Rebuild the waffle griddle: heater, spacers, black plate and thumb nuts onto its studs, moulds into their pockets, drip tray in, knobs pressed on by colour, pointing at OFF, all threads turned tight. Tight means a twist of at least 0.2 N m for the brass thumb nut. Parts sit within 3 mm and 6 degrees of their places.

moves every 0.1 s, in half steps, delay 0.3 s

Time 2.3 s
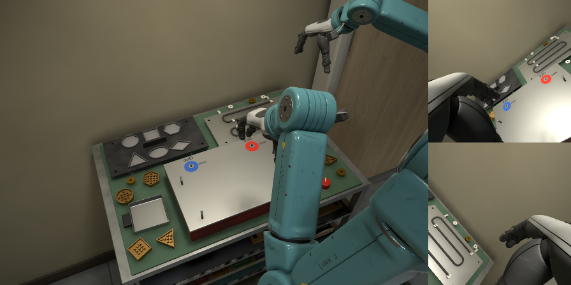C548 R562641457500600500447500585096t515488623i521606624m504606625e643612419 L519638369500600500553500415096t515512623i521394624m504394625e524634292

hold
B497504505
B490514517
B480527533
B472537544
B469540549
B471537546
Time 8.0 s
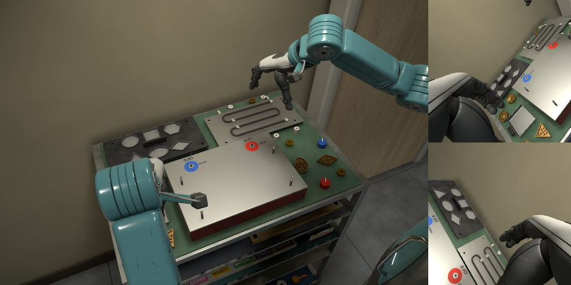C548 R529641418500600500432500573096t515488623i521606624m504606625e611626402 L468638337500600500519500402060t515490624i521416626m504416625e493634262

Re483522511 Le481522518
Re483522511 Le481522518
Re483522511 Le481520518
Re483520511 Le482520520
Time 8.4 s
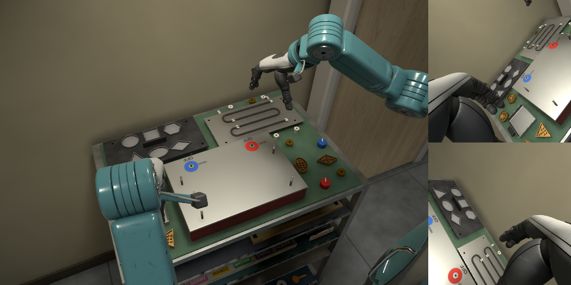C548 R529641418500600500432500573096t515488623i521606624m504606625e607631404 L468637337500600500519500402060t515490624i521416626m504416625e489639266

Re483520511 Le482518520
Re483520511 Le482518520
Re481520512 Le482518520
Re481518512 Le480518520
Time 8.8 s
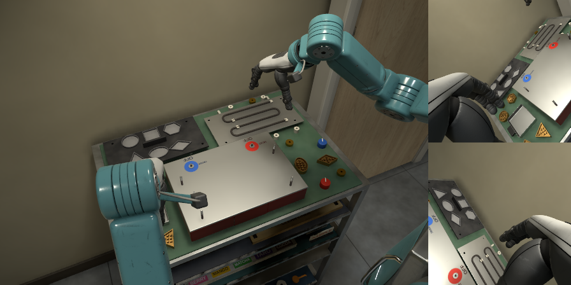C548 R529641418500600500432500573096t515488623i521606624m504606625e604636407 L468637337500600501519501402060t515490624i521416626m504416625e485643269

Re485512516 L500500500e479516519
Re492504524 Le477512513
Re499496530 Le475508507
Re501490532 Le475504501
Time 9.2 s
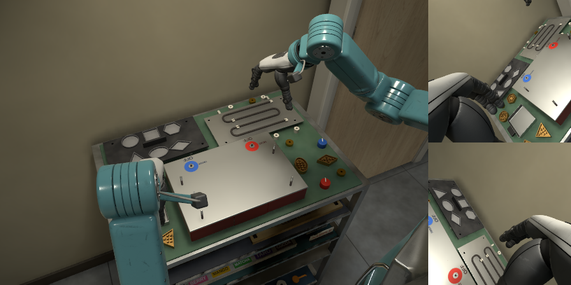C548 R529641418500600500432500573096t515488623i521606624m504606625e600640409 L468637337500600501519501402060t515490624i521416626m504416625e481647274

Re502490527 Le477502500
Re500492523 Le478502500
Re500494522 Le478502500
Re499496520 L500502500e479502502
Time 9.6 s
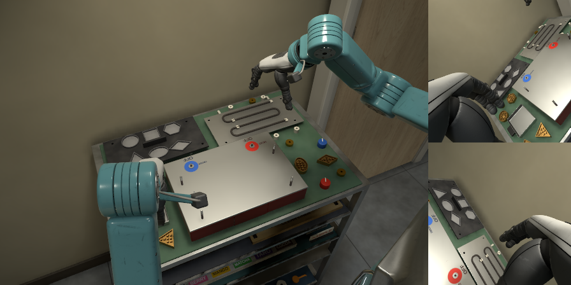C548 R529641418500600500432500573096t515488623i521606624m504606625e599639415 L468637337500600500519500402060t515490624i521416626m504416625e476649275

R500500500e498496518 Le482504503
Re498498516 Le482502503
Re497500514 Le482502505
Re496500512 Le485504506
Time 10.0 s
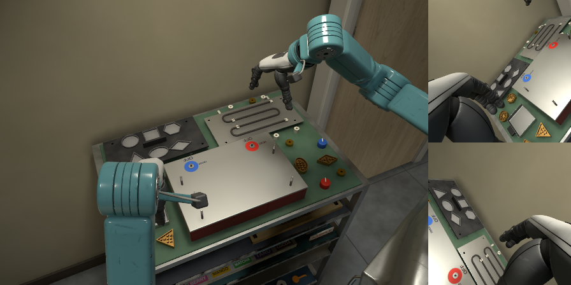C548 R529641418500600500432500573096t515488623i521606624m504606625e599638419 L468638337500600500519500402060t515490624i521416626m504416625e471649275

R500500500e497500510 Le487502505
Re499500509 Le490502502
R500502500e498500507 L500502500e492502501
Re500500506 Le492502501
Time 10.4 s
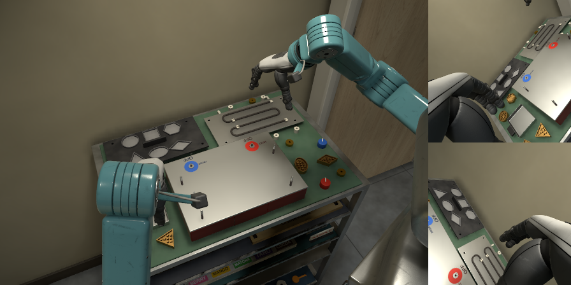C548 R529641418500600500432500573096t515488623i521606624m504606625e598638422 L468637337500600500519500402060t515490624i521416626m504416625e468650276

Re500500504 Le494502500
Re500500504 Le494500500
hold
Re499502503 L500502500e496502501
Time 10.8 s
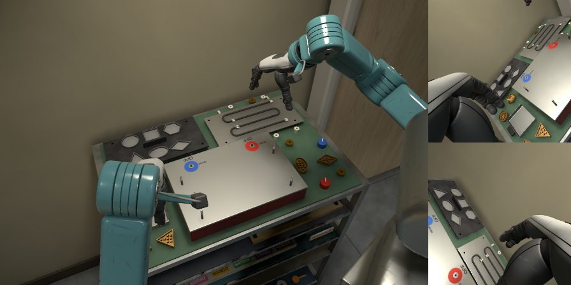C548 R529641418500600500432500573096t515488623i521606624m504606625e598637424 L468638337500600500519500402060t515490624i521416626m504416625e466650277

hold
hold
Re501502502 Le498500501
L500502500
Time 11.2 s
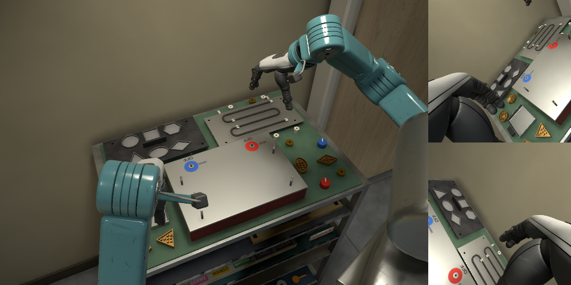C548 R529641418500600500432500573096t515488623i521606624m504606625e597637424 L468638337500600500519501402060t515490624i521416626m504416625e465650277

hold
hold
hold
hold
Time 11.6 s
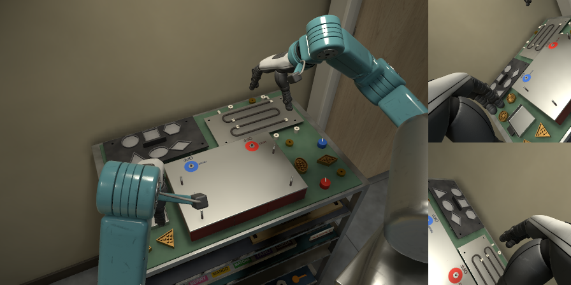C548 R529641418500600500432500573096t515488623i521606624m504606625e597638425 L468638337500600500519500402060t515490624i521416626m504416625e465650277

hold
Ri499500500m500493500
R500502500i497500500m500467494
Ri495500500m501444473
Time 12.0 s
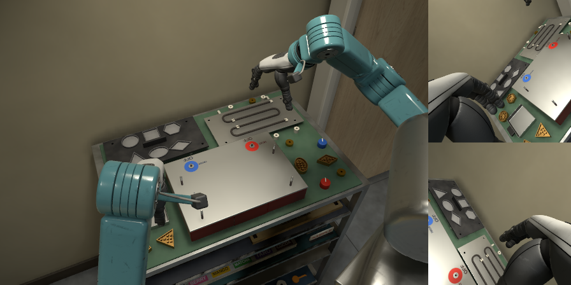C548 R529641418500600500432500573096t515488623i521606624m504606625e597637425 L468638337500600501519501402060t515490624i521416626m504416625e465650277

Ri495500500m502447456
Rm502470459
Rm501490476
Rm500497491
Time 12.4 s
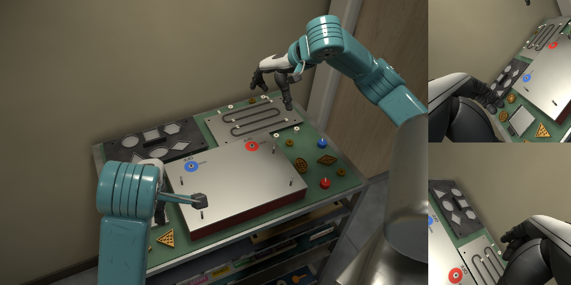C548 R529641418500600500432500573081t515488623i518605624m504562611e597638425 L468638337500600501519500402060t515490624i521416626m504416625e465650277

Rm500499494
hold
hold
hold
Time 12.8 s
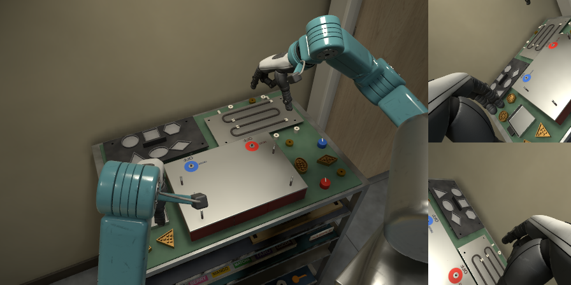C548 R529641418500600500432500573071t515488623i515605624m506543578e597638425 L468638337500600500519500402060t515490624i521416626m504416625e465650277

hold
R500494511500504500500t500505502i500490502
R499490520500508500500t500510502i500484501e508480499
R500502528499508498500t500511501i500484497e519482504
R500520532499506498500t500512500i500488492e524490508
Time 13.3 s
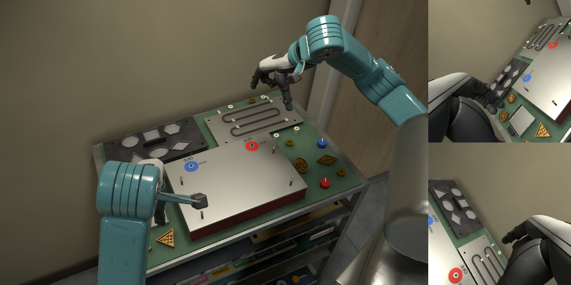C548 R529641418500600500432500574072t515488623i515605624m506543574e597638425 L468638337500600500519500402060t515490624i521416626m504416625e465650277

R498534535498506501500t500509496i500489484e526504512
R498542539498506501500t500510491i500494489e528508513
R498560550500508500500t500513483i500497492e534514515
R496572563500510500500t501512490i500499501
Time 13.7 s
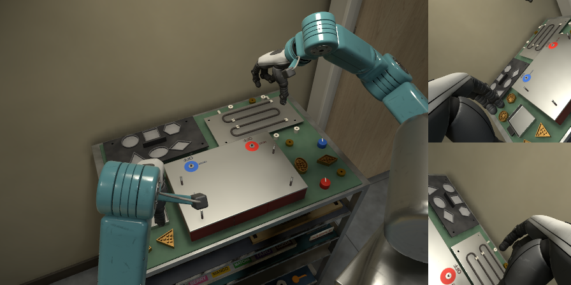C548 R528643424501600500436501577048t515501625i515585620m506543574e600635425 L468638337500600500519500402060t515490624i521416626m504416625e465650277

R497582572498512501500t500513500i502487494m500500498
R496584574498512501500t499499500i500498497m501500500
R496586574500512500500t499501498i500498500
R498584574500512500500t500496493i499506501m500500501
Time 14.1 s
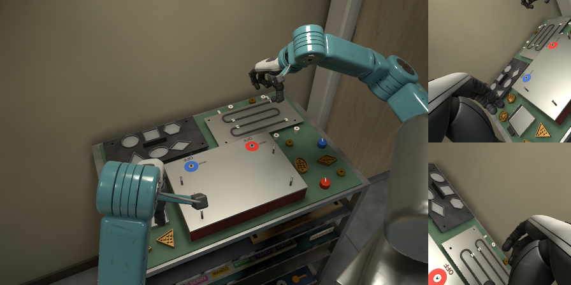C548 R528656436501600499441502581030t516516611i515579611m506543574e606638428 L468638337500600501519501402060t515490624i521416626m504416625e465650277

R498586574499512498500i500503500
R496586574499514498500
R496586574500512500500
R497586570500512500500
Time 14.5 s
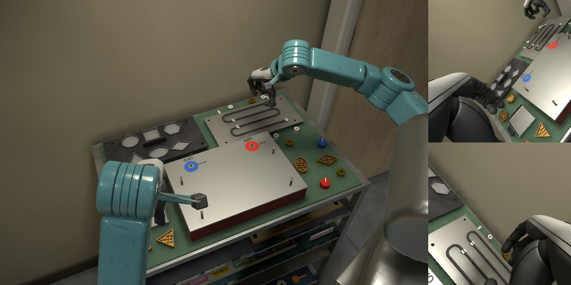C548 R527674451501600497449503586028t516517609i516576609m506543574e609648430 L468638337500600501519501402060t515490624i521416626m504416625e465650277

R498588561500512500500
R496584551500512500500
R496570529
R499550509501504502500
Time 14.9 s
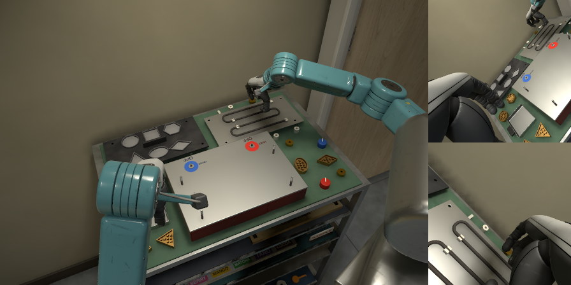C548 R527692467502600496457505590030t516515607i516578608m506543574e607656430 L468638337500600500519500402060t515490624i521416626m504416625e465650277

R500526500
R500508500
hold
hold
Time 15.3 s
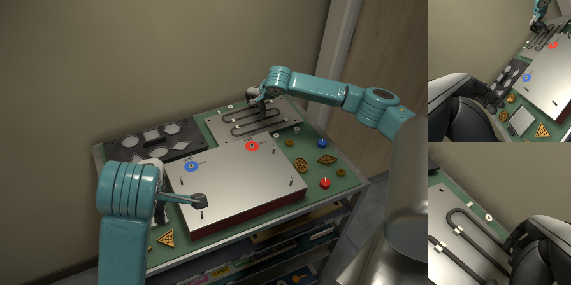C548 R526705472502600496461505592030t516515607i516578608m506543574e605663429 L468638337500600500519500402060t515490624i521416626m504416625e465650277

R502512499499500498500
R502524499
R502528499
R500524500
R500518500
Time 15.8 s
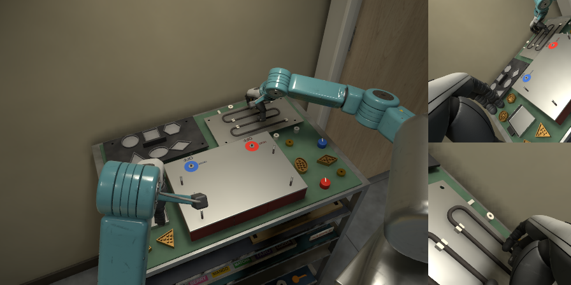C548 R527707472502600496462505592030t516515607i516578608m506543574e605663428 L468638337500600500519500402060t515490624i521416626m504416625e465650277

R500512500
R500508500
hold
hold
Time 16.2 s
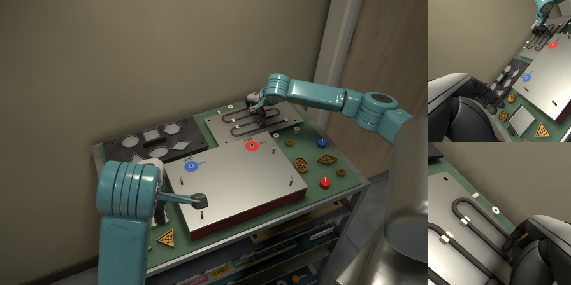C548 R527712472502600496462505592030t516515607i516578608m506543574e605666428 L468638337500600500519500402060t515490624i521416626m504416625e465650277

Rt500502499i500497500
R500504500t500504499i500495500
R500506500
Rt501505500i501495500
Rt501500500i500495500
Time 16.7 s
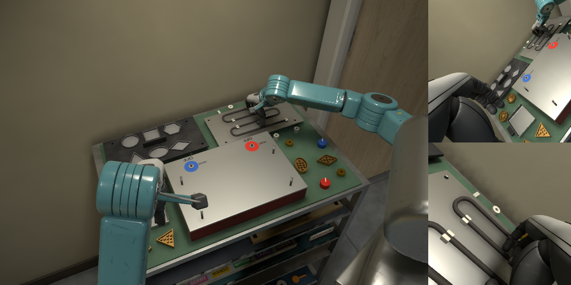C548 R527712472502600496462505592029t516516607i516576608m506543574e605666428 L468638337500600500519500402060t515490624i521416626m504416625e465650277

R500506500t500502500i500498500
Rt500507498i501494498m500500498
Rt501513497i502490497m500500497
Rt501513497i502489496m500500497
R500506500t501513497i502488496m500500497
Rt501513497m500500497
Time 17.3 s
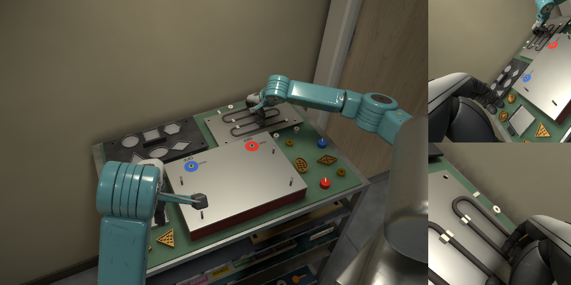C548 R527713472502600496461505592024t516519607i517572607m506543574e605667428 L468638337500600501519501402060t515490624i521416626m504416625e465650277

Rm500500497
Rm500500497
R500498500
R500484500m500500497
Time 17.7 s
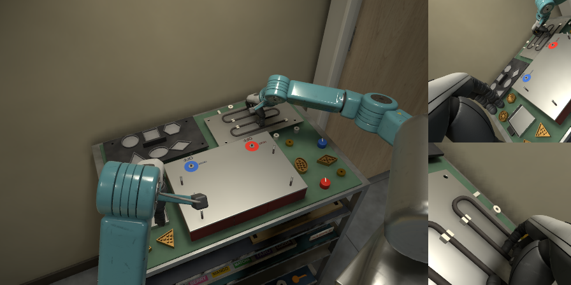C548 R527713472502600495462505592022t516521606i517572607m506543569e605667428 L468638337500600501519501402060t515490624i521416626m504416625e465650277

R500466500
R500438500m500500497
R499416496
R496408484
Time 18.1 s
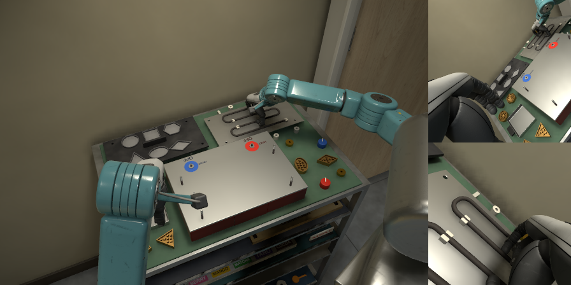C548 R527712472503600495462506592022t516521607i517571607m506543566e605666428 L468638337500600500519500402060t515490624i521416626m504416625e465650277

R492416469t501513495m500501499
R488436447
R484458429e493484498
R482474419e490488497
